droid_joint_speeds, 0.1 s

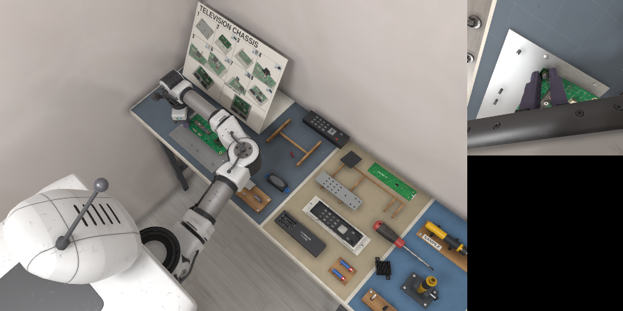R joints -3 92 -90 86 -88 90 -44, 638 414 31, 0 -1 -100, 73 68 -1, 14. Torso joints 542. Base. Camera 245 -395 1282, 28 41 -87, 70 -71 -10

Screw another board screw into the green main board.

[0.00, -0.02, -0.01, 0.02, -0.03, -0.02, -2.23, 0.87, 0.010, 0.000, 0.000, 0.00]
